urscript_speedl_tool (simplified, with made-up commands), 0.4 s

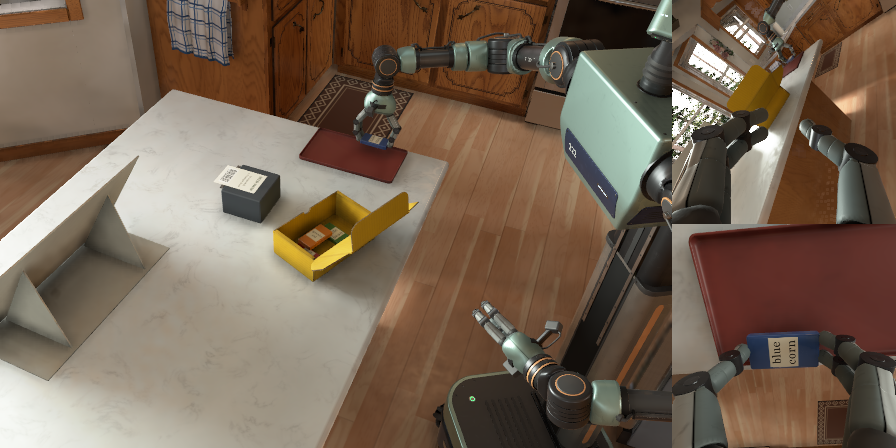R 162 1107 1585, -4 99 -9, -92 0 39, 74, tips 0 -46 146, 12 45 147, -12 45 147. L 338 984 829, -36 22 91, 63 77 7, 34, tips 0 26 145, 12 -25 147, -12 -25 146. Base. Camera 2073, 3 67 74, 100 -4 0

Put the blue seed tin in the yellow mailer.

right: speedl(in_tool([0.178, 0.034, -0.070, -0.25, 0.06, 0.78]), a=5)
right: rq_move(136)
right: set_thumb([0.000, 0.000, 0.000])
right: set_index([0.000, 0.000, 0.000])
right: set_middle([0.000, 0.000, 0.000])
left: speedl(in_tool([0.000, 0.000, 0.000, 0.00, 0.00, 0.00]), a=5)
left: rq_move(185)
left: set_thumb([0.000, 0.000, 0.000])
left: set_index([0.000, 0.000, 0.000])
left: set_middle([0.000, 0.000, 0.000])
set_base([0.000, 0.000, 0.000])
